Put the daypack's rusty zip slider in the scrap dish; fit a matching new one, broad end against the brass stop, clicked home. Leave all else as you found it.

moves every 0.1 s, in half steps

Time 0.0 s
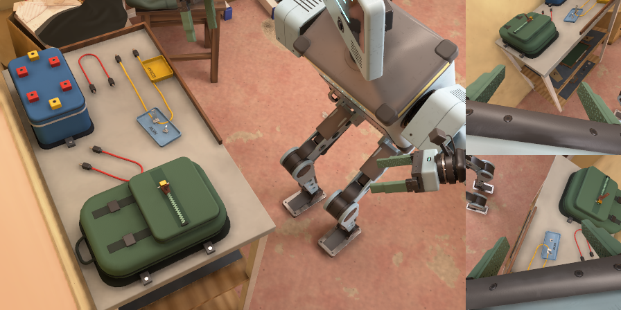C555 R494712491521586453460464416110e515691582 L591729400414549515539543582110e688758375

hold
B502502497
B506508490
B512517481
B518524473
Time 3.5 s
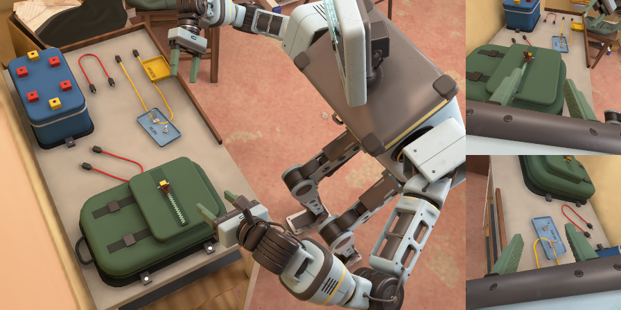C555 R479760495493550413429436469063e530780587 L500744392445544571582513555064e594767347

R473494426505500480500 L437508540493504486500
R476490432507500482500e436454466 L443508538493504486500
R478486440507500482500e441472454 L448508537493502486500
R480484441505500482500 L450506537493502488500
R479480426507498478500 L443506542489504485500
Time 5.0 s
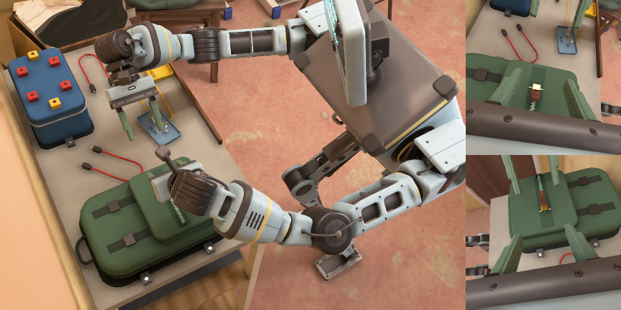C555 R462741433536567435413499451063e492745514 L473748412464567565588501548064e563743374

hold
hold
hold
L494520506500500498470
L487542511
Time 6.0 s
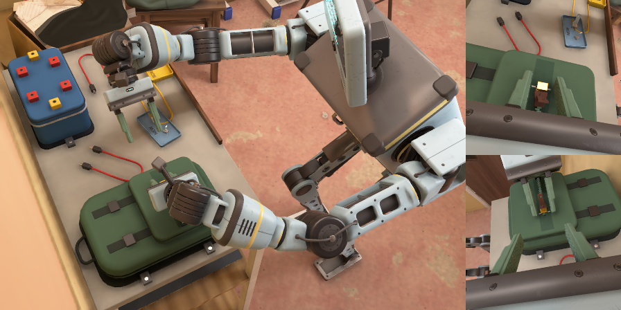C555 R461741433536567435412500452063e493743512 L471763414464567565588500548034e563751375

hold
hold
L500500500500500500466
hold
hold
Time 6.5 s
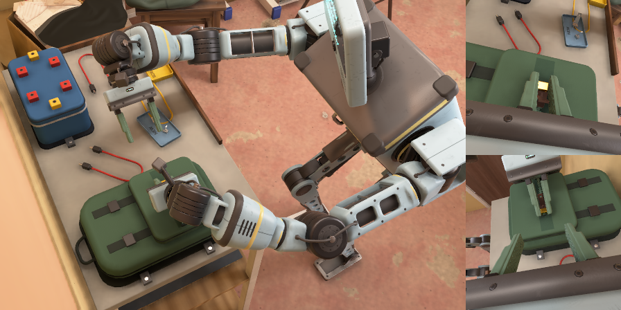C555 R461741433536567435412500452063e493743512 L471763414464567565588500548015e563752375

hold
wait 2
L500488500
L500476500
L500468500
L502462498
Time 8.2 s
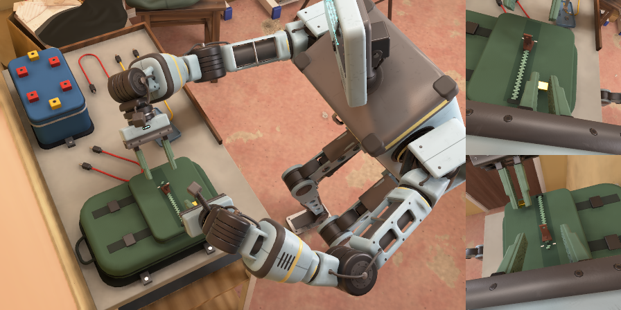C555 R473750411536567435412500452051e496748501 L490759398464567565587500548015e578758357

R509508479 L500502500
hold
R500500500
hold
R502502498500498500478
R507518492
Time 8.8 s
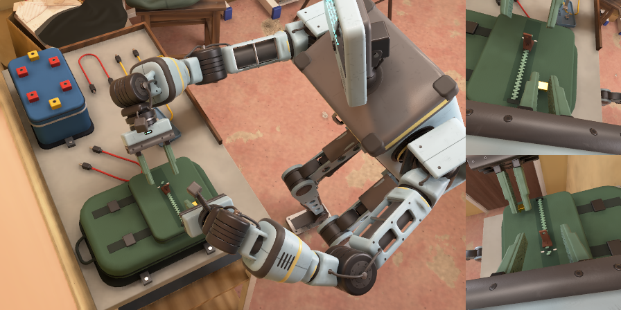C555 R474751409536567435413500451047e496748499 L490760398464567565588500548015e578758357

R511534487
R507540488
R502534496
R500522500
hold
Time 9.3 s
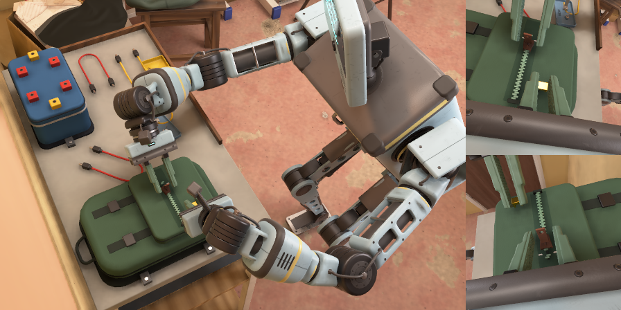C555 R475759407536567435413500451029e497754500 L490760398464567565588500548015e578758357

hold
R502500500500500500470
hold
R500500500
hold
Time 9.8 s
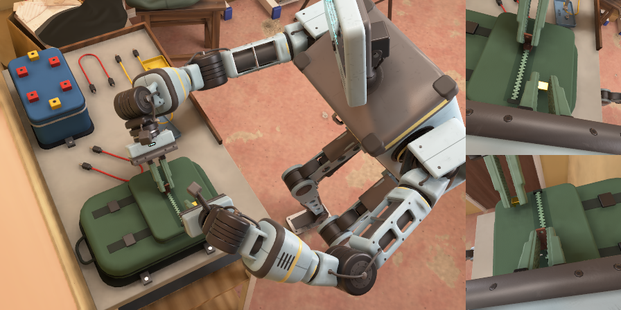C555 R475759407536567435413500451012e497754500 L490760398464567565588500548015e578758357

hold
hold
R491500517
R480500535
R475500544
R475496544
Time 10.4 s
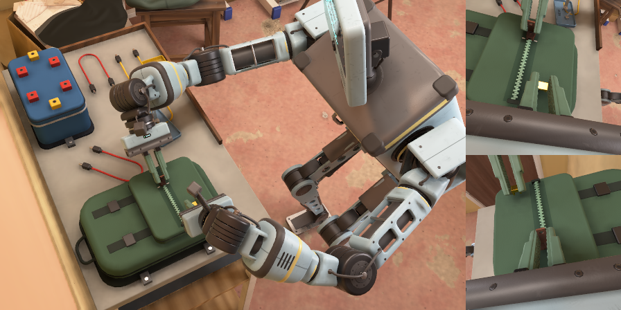C555 R471759414536567435413500451011e495754504 L490760398464567565588500548015e578758357

R475478542
R477460545500502500500
R480452559500518500500
R481454575500536500500e489520583
R484470587500548500500e493534606
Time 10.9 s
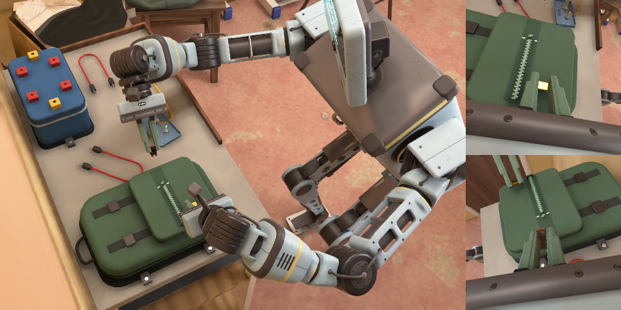C555 R465749430523567429405499468011e493754517 L490760398464567565588500548015e578758357

R488490591500554500500
R490498594500556500500
R490498594500556498500 L500498500
R490500594500556498500
R490502596500556500500
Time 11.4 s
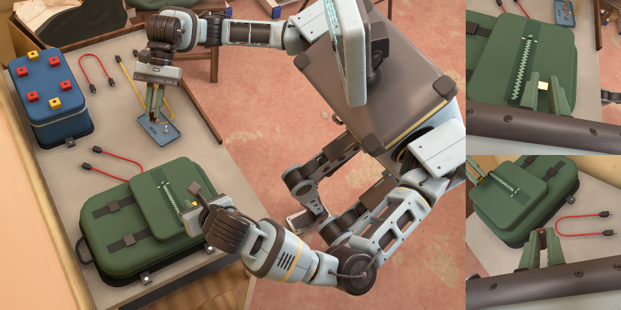C555 R462749456484567427402500521011e496760548 L490760398464567565588500548015e578758357

R492504596500556500500
R492506598500556498500
R492514600500556498500
R489518602500556500500
R491524602502558500500
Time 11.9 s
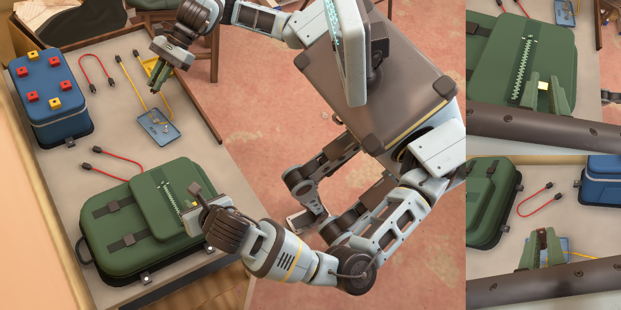C555 R460752483449566445427500568011e507758573 L490760398464567565588500548015e578759357

R491530602502558498500
R493536602500558498500
R493540604500556500500
R495542604500556500500
R497546604500558498500
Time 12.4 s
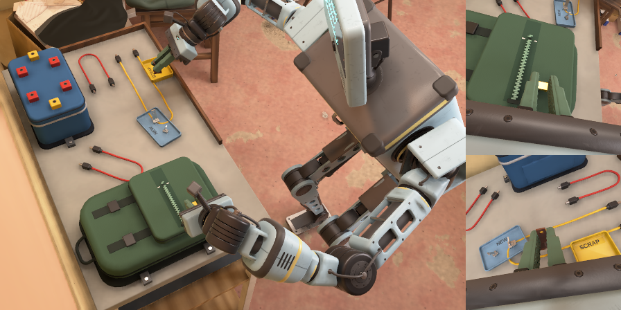C555 R458762511428566479472500596011e521750591 L490760398464567565588500548015e578759357

R498546600500556498500
R498542594500552500500
R499534578500542500500
R500526556500530500500
R500514530500518500500
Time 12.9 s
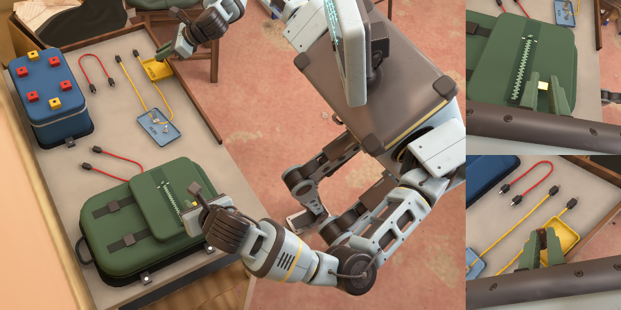C555 R458772532425566508511500599011e530741598 L490760398464567565588500548015e578758357

hold
hold
hold
R492516503
R486536507
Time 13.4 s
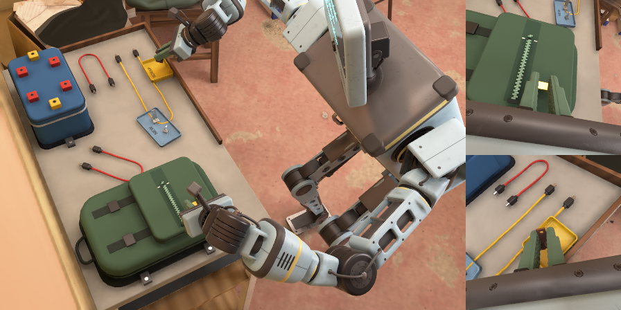C555 R457774533426566509512500599011e530741598 L490760398464567565588500548015e578758357

R484548507500500498500
R488550505
R494542502
R500532500
R500516500
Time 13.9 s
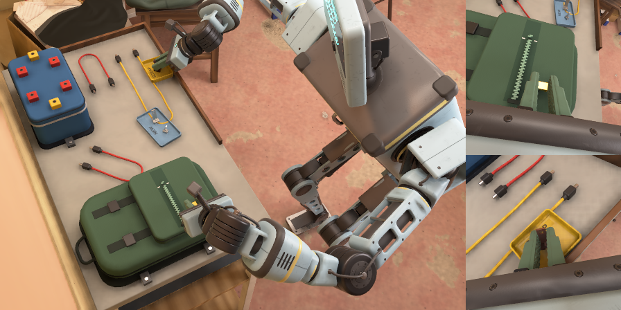C555 R455785533426566509512500599011e530742597 L490760398464567565588500548015e578758357

R500506500
hold
hold
R500504500500500498519
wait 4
R500502500
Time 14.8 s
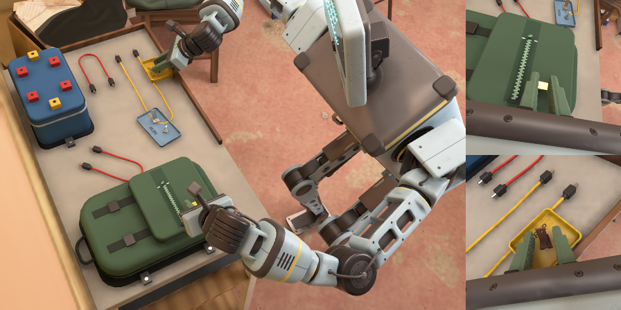C555 R455785534426567509512500599030e530742597 L490760398464567565588500548015e578759357

hold
hold
R500488500
R500468500
R499446492500502500500
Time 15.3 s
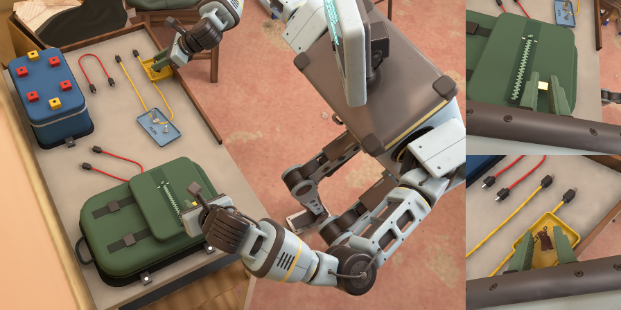C555 R455781533426567509512500599030e530742597 L490760398464567565588500548015e578758357

R497432478500510496500
R494444462499518492500e428576439
R492476443497526490500e408574408
R491496429497530488516e405560390
R494504431497530490500e422532399
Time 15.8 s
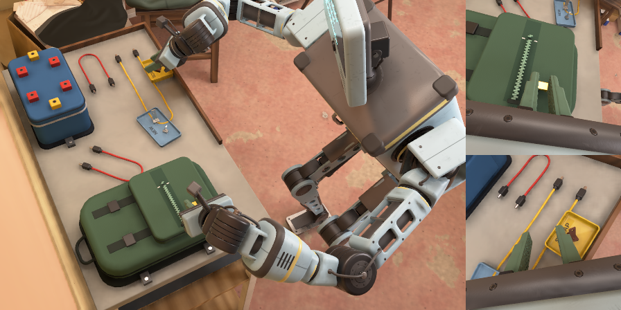C555 R453772519435573522532500595044e512758580 L490760398464567565588500548015e578758357

R500504442498526494500e445492426
R503504450498524496500e457458445
R501504452498522496500e463440450
R501504448498524496500e466430444
R506506442498530496500e466426432
